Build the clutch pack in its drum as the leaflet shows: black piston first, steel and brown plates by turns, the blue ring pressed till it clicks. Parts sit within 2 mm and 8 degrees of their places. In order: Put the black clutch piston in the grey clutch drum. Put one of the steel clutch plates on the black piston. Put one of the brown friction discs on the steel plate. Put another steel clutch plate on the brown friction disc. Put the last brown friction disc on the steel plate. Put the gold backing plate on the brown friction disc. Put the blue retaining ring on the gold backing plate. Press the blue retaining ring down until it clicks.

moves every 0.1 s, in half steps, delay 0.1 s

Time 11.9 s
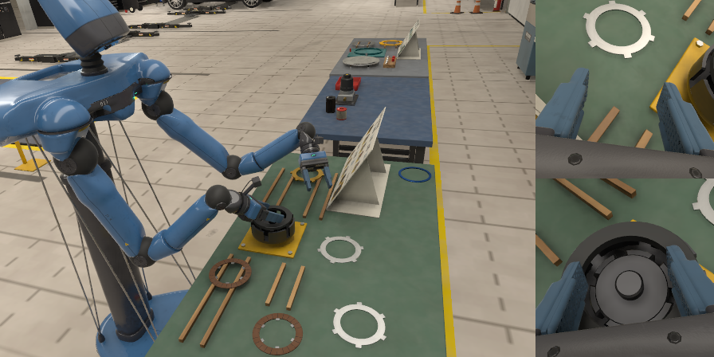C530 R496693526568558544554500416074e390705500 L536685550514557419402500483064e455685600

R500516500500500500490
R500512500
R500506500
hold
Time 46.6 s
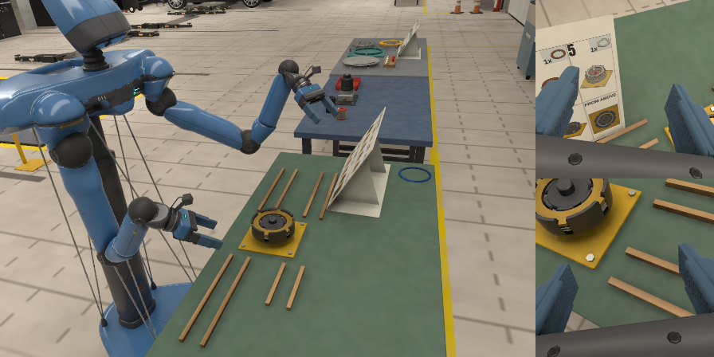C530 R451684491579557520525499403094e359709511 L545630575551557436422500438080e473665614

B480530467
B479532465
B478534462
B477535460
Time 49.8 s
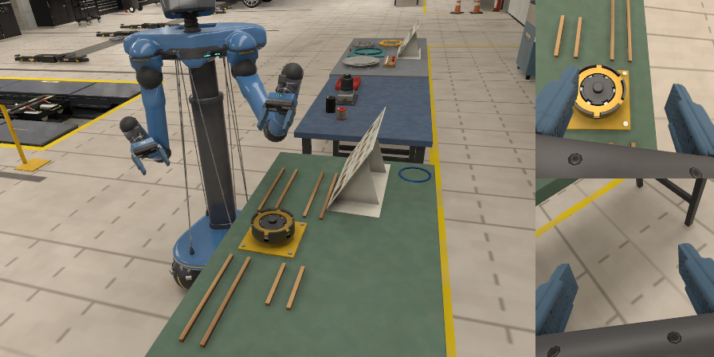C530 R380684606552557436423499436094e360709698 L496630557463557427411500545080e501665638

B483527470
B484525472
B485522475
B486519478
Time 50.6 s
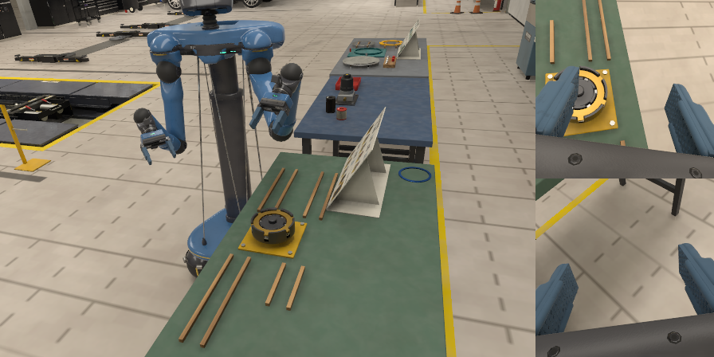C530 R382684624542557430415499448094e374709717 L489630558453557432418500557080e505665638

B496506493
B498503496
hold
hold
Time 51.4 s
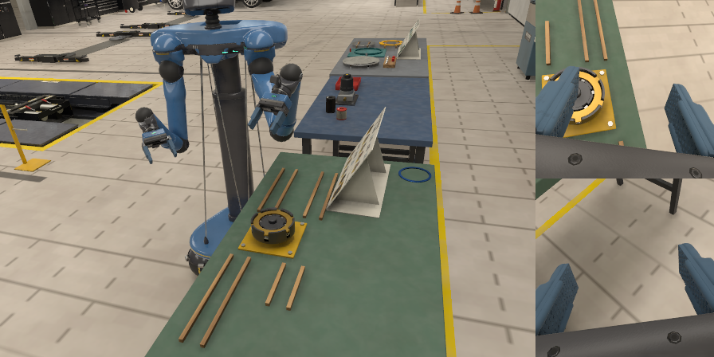C530 R382684625542557429414499449094e375709718 L488630558452557433419500558080e506665638

L555500500500488500500
L584500498500482500500
L604500497500476500500
L612498497500474500500
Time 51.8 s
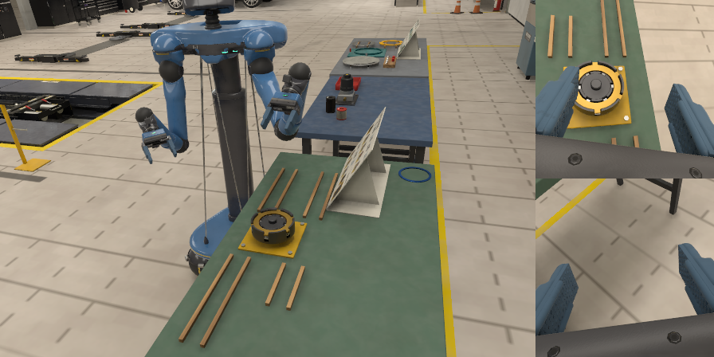C530 R382684625542557429414499449094e375709718 L505631558462557427411500547080e513665640

L612500497500476500500
L610500498500476500500
L610500498500474500500
L610500498500474500500
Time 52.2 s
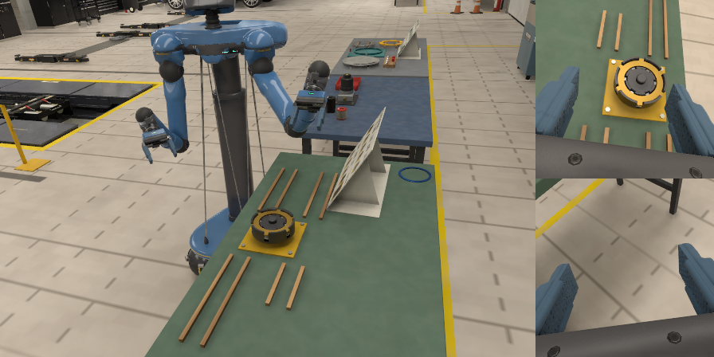C530 R382684625542557429414499449094e376709718 L530631557476557422404500529080e523663644

L611500500500474500500
L613500499500474498500
L613500499500474498500
L612500504500474500500
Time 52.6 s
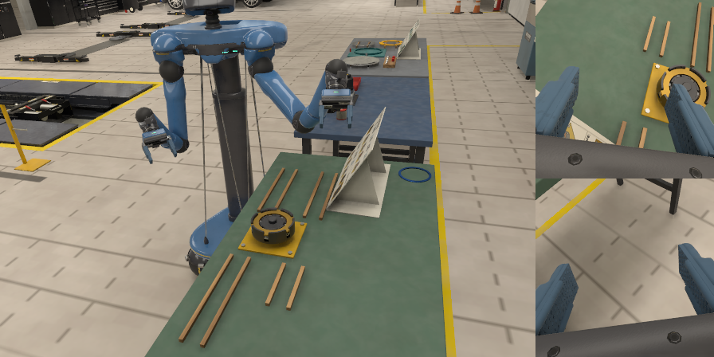C530 R382684625542557429414499449094e375709718 L555631557492557419401500510080e532659647

L608502508500476500500
L608504515500478500500
L607506521500480500500
L605508530500484498500
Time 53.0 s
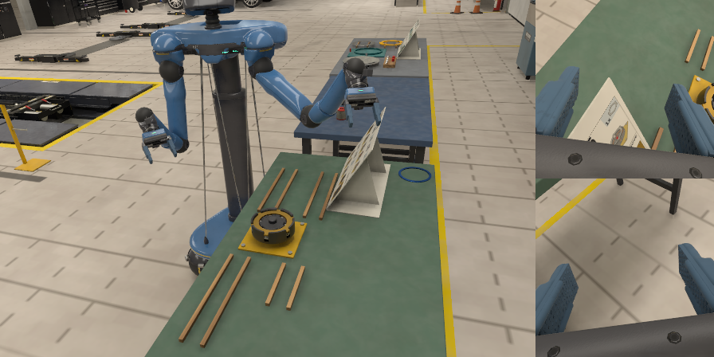C530 R382684625542557429414499449094e375709718 L580632560505558419400499493080e540655651

L602508535500486498500
L599510541500488500500
L594512546500492500500
L592514553498494500500
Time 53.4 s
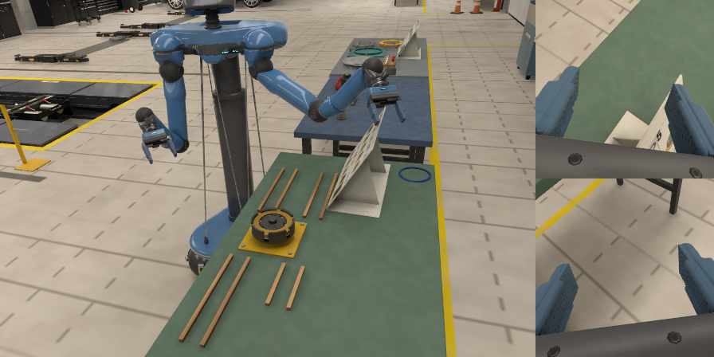C530 R382684625542557429414499449094e375709718 L602635569512558419401500485080e549652658

L589514558498494500500
L585516561
L582518566
L577518569
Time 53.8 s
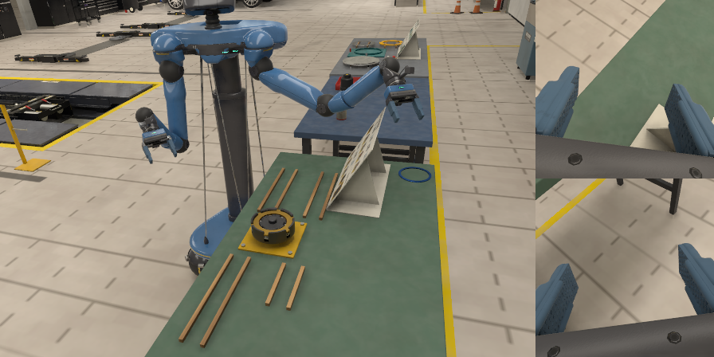C530 R382684625542557429414499449094e375709718 L621638583514557419402499483080e558649667

L575518571500502498500
L574522574
L570528574
L563536572
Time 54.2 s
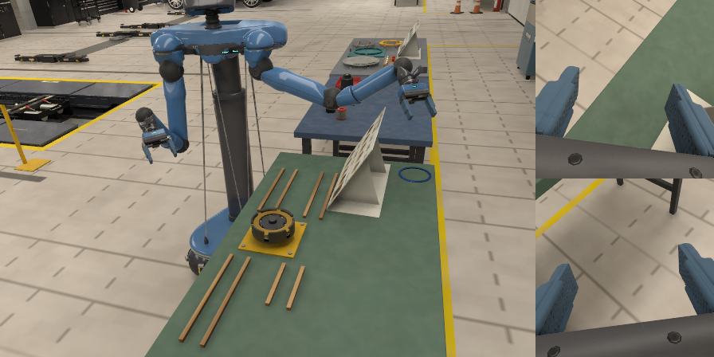C530 R382684625542557429414499449094e375709718 L637644599513557419401500484080e565646677

L557546571
L548560569502498500500
L537572565502494500500
L519584557500492500500
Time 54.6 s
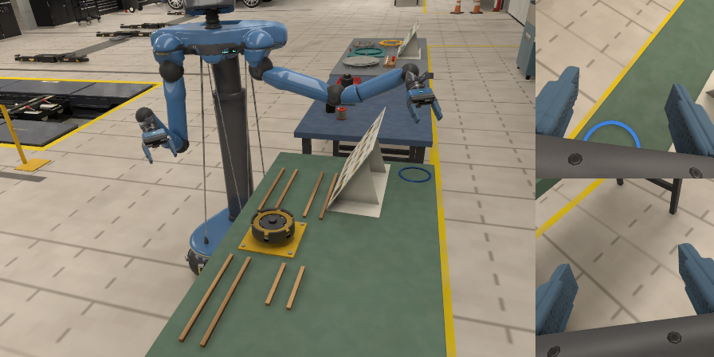C530 R382684625542557429414499449094e375709718 L648657615515557419402500482080e568648686

L504592546500492500500
L489596535500490500500
L476598528500488500500
L468598522500488500500
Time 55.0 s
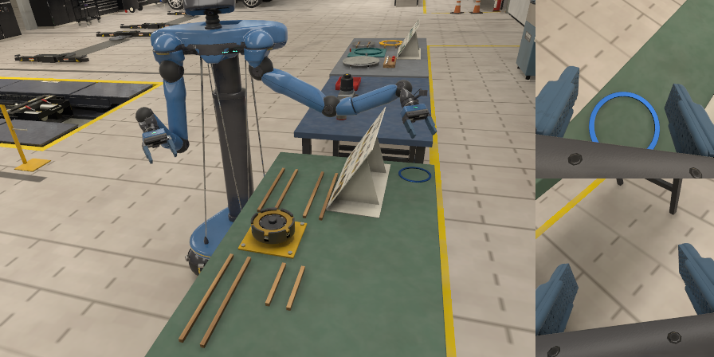C530 R382684625542557429414499449094e376709718 L646678623521557421403500474080e560666692

L465592516500488500500
L472574510500490500500
L479552507500494500500
L488526503
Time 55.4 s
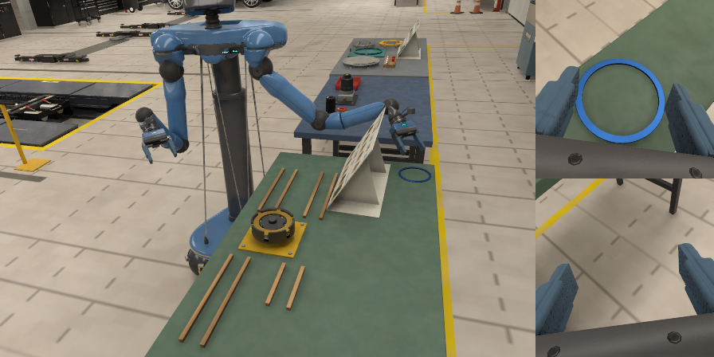C530 R382684625542557429414499449094e375709718 L640695626527557422405500468080e550680694

hold
hold
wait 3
L502498502
hold
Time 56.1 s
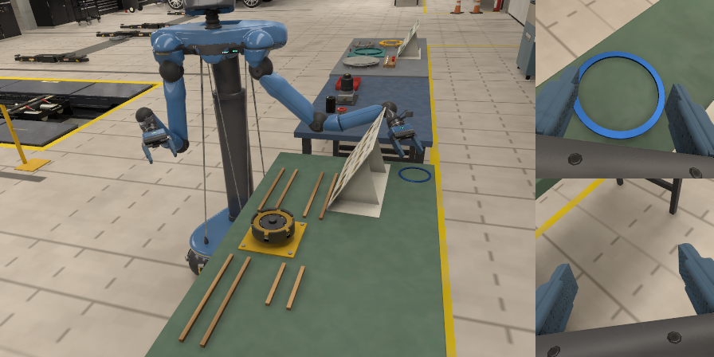C530 R382684625542557429414499449094e376709718 L640696626527557422405500467080e550680694

hold
hold
L503516485
L509534467
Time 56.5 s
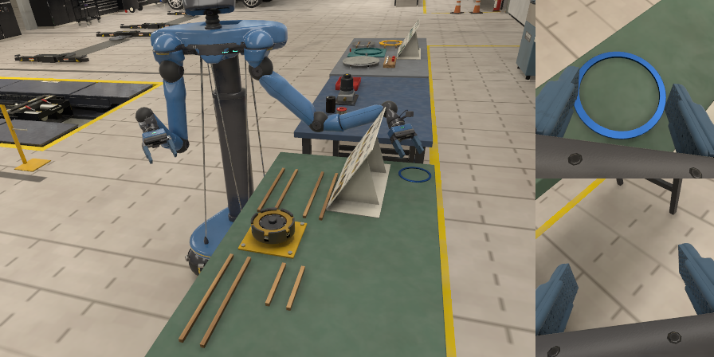C530 R382684625542557429414499449094e376709718 L640697625527557422405500468080e550680694

L514550452500502500500
L515556447
L509556459
L505548478500500500514
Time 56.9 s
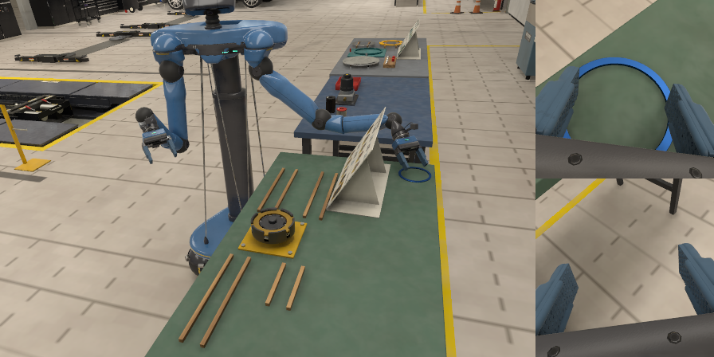C530 R382684625542557429414499449094e376709718 L643709615526557422405500469080e553675689

L502530491
L502512498
hold
hold
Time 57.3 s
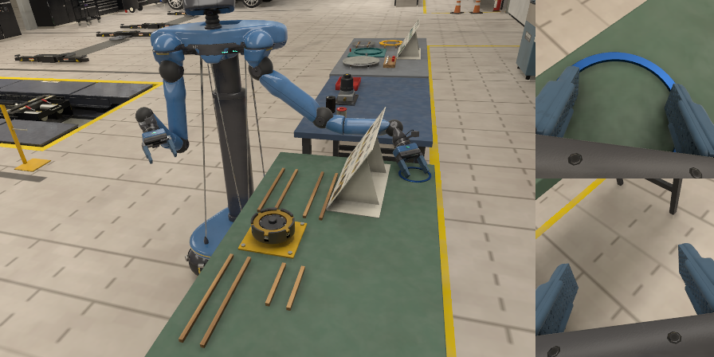C530 R381684625542557429414499449094e375709718 L643712614526557422405500469091e554673688

hold
hold
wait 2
L500476500
L502448502500502500500
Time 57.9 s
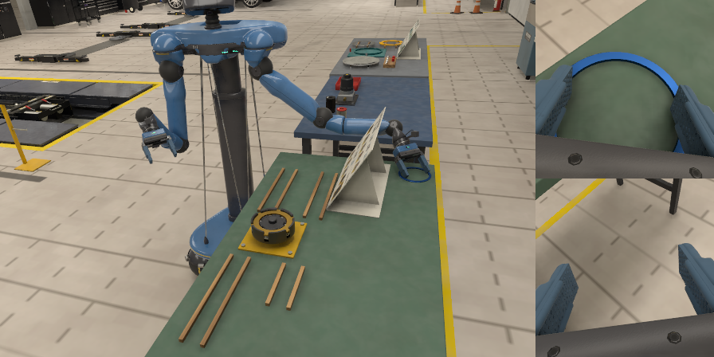C530 R382684625542557429414499449094e375709718 L643712614525557422405500469092e554674688

L509418502500504500500
L512398506500508500500
L514390507500510500500
L516392507500510500500
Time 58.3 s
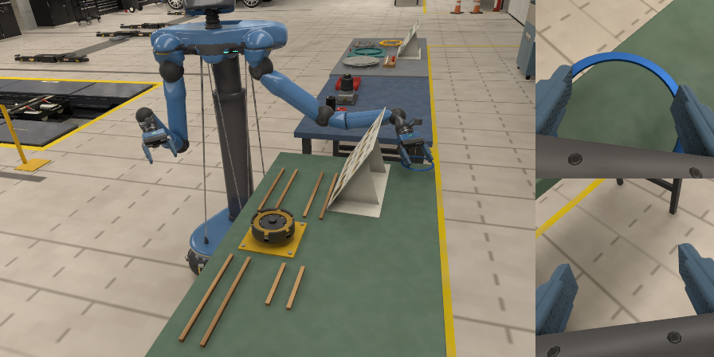C530 R382684625542557429414499449094e376709718 L645693614522557421404500473092e559667688

L515394505500510500500
L511394504500512500500
L502392500500512500500
L492392494500512500500
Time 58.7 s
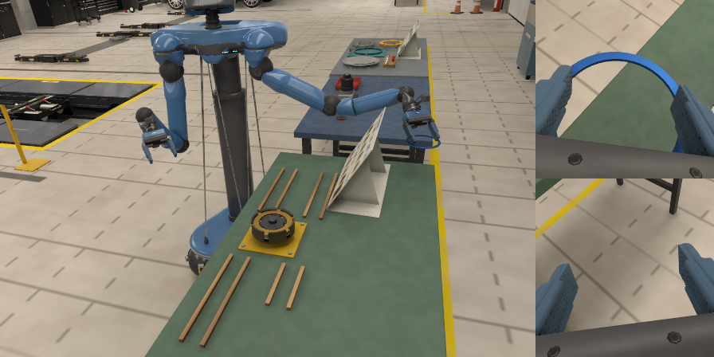C530 R382684625542557429414499449094e376709718 L648670615516557420402500481092e566653687

L476398485500512500500
L460404476500514500500
L443416466500514500500
L430428460500512500500
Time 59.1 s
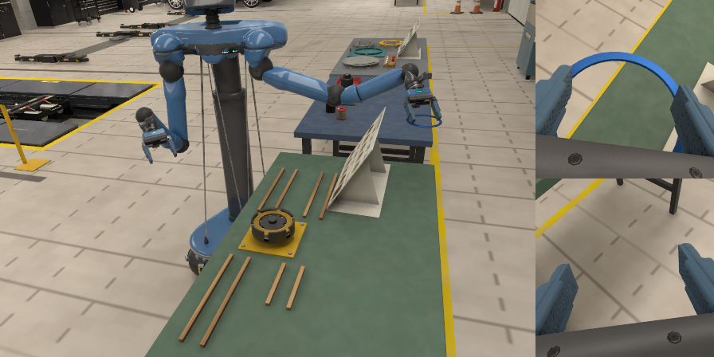C530 R382684625542557429414499449094e376709718 L642648611508557419400500491092e568645683

L420444454500512500500
L415454451498512500500
L411464450498510500500
L407470449500510500500
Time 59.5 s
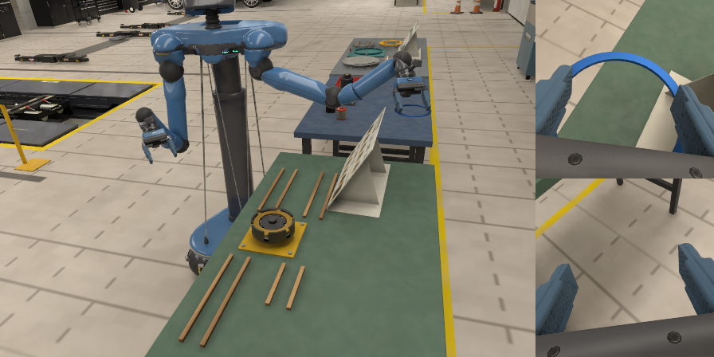C530 R382684625541557429414499449094e376709718 L624636601501557418400500499092e563649676

L405476450500510502500
L405482450500508502500
L405488450500506500500
L405492452500506500500
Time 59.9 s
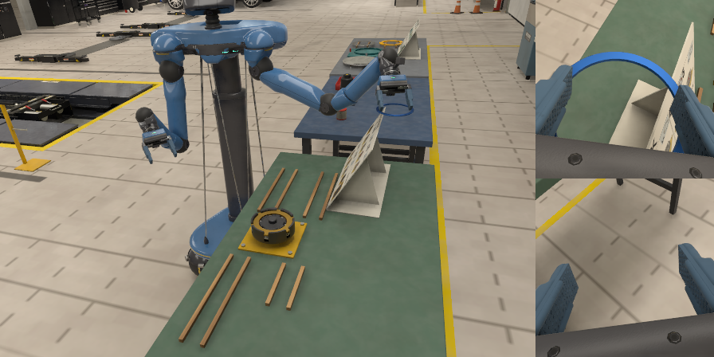C530 R382684625541557429414499449094e376709718 L603631589496558418400500505092e556654667

L403498452500506500500
L403502452500506500500
L403506452
L405510452498504500500
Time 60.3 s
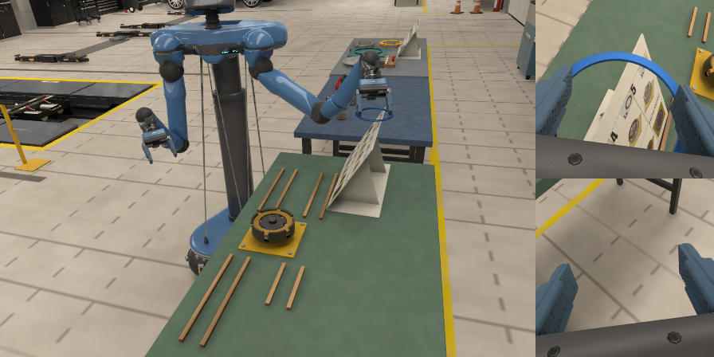C530 R382684625541557429414499449094e376709718 L582631578493558419400500509092e546660659

L407520451
L409526451500504500500
L411532450500506500500
L413538450
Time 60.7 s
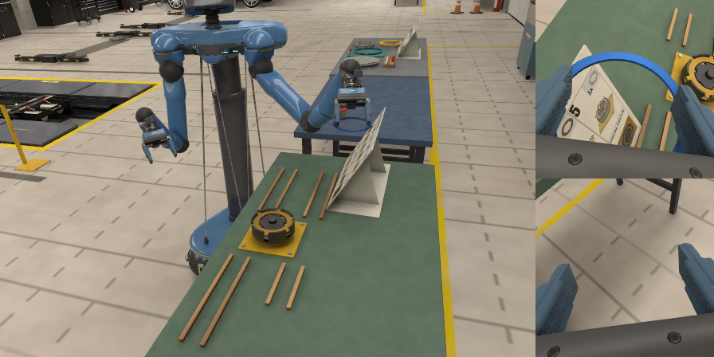C530 R382684625541557429414499449094e376709718 L561636567491557419401500512092e534666653

L415542451500504500500
L417544451500504500500
L421548450500504502500
L423552450500506500500
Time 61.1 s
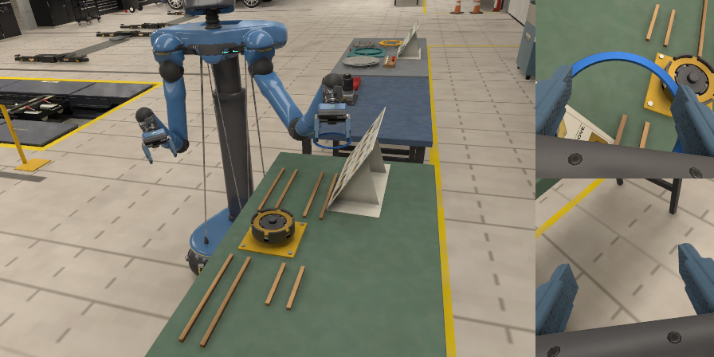C530 R382684625541557429414499449094e376709718 L542646556488557419401500514092e521672650

L425556451500506500500
L425558451500504500500
L427558451500504500500
L427560451500504500500
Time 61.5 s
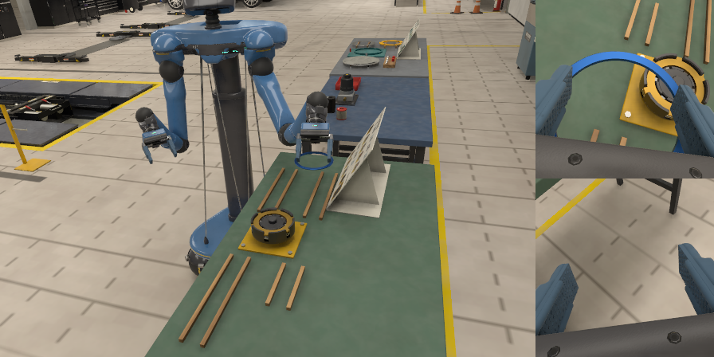C530 R382684625541557429414499449094e376709718 L526659544485558420402500518092e511677648

L430562452498504500500
L432562452498504500500
L432564452500504500500
L434564451500504500500
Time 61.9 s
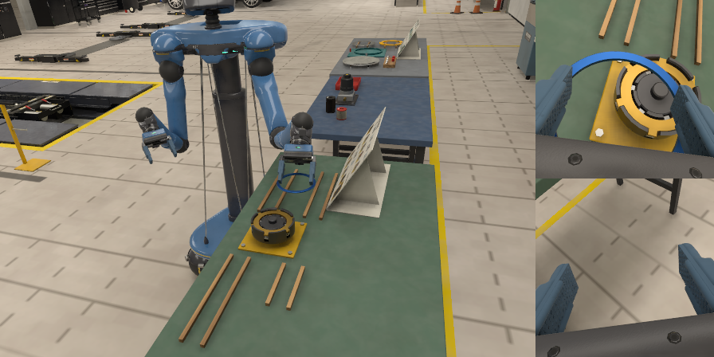C530 R382684625542557429414499449094e376709718 L510673533482557420402500521092e502678647

L434564451500506500500
L436562453
L449548462498502500500
L466532475498502500500
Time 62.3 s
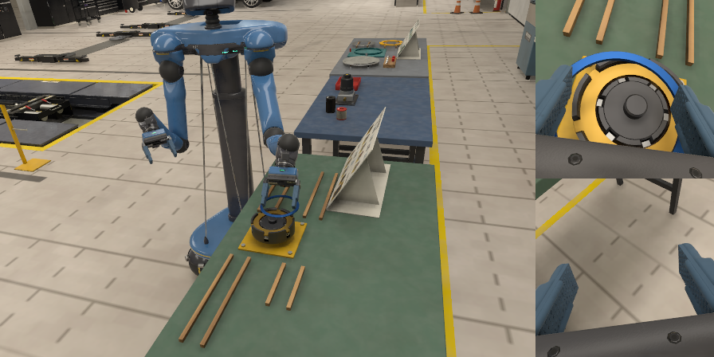C530 R382684625541557429414499449094e376709718 L495688522480558421403500525092e496676644

L483514487
hold
hold
hold
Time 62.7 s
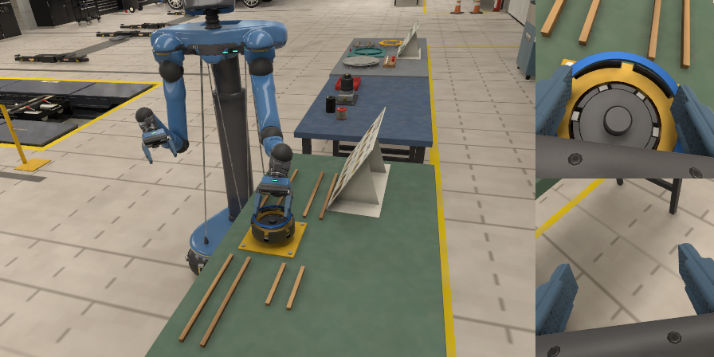C530 R382684625542557429414499449094e376709718 L492691519479557421403500525092e495675643

hold
L500510502
L501520504
L501522504
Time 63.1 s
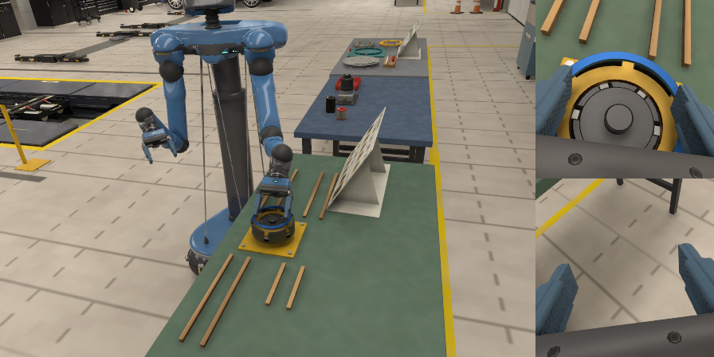C530 R382684625542557429414499449094e375709718 L492693520479557421403500525092e495676644

L500518502500500500490
L500512502500500500490
L500506502500500500490
hold
